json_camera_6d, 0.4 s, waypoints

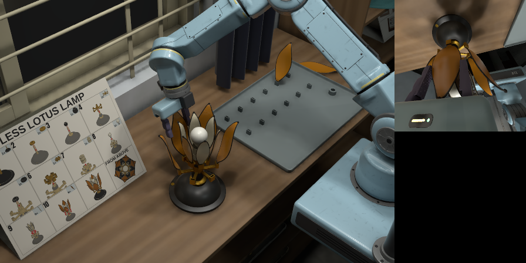R -30 -25 1421, 22 83 51, 72 -49 49, 53. Base. Camera 1139, 2 -74 -67
{"arm": {"position": [-0.030, -0.025, 1.421], "rotation": [-0.657, -0.262, 0.707, 0.721, -0.493, 0.487], "gripper": 0.053}, "base": [0.000, 0.000, 0.000]}

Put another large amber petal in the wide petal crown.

{"arm": {"position": [-0.028, -0.026, 1.422], "rotation": [-0.657, -0.268, 0.705, 0.721, -0.497, 0.482], "gripper": 0.068}, "base": [0.000, 0.000, 0.000]}
